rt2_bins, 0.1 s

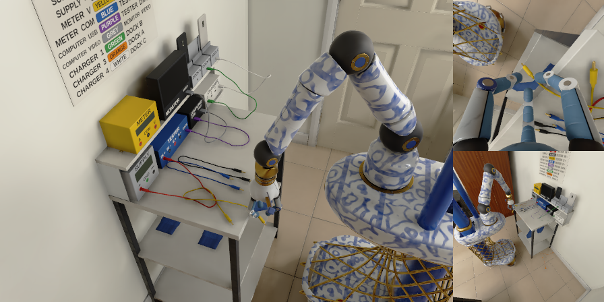R 395 209 828, 5 -2 -100, 100 1 5, 25, tips 0 -21 146, 18 10 146, -18 10 146. Base. Camera 180 912 1749, 31 -67 -67, -92 -38 -4

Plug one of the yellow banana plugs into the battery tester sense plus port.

0 128 128 121 128 128 128 210 128 128 128 128 128 128 128 128 128 128 128 128
